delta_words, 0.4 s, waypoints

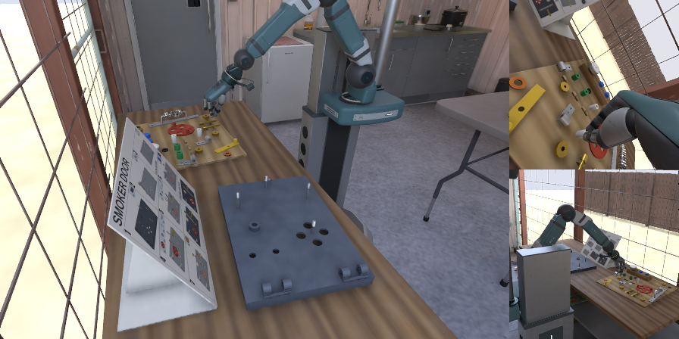R -153 464 1144, -13 96 23, -87 0 -49, 0, tips 15 41 124, 16 54 126, 6 44 74. Base. Camera 581, 1 53 85, 100 -1 0

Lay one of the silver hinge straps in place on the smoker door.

R left 15 down 20 near 16 tipaway 1 ccw 2 open 14t500483500i499515500m500500500 B500500500
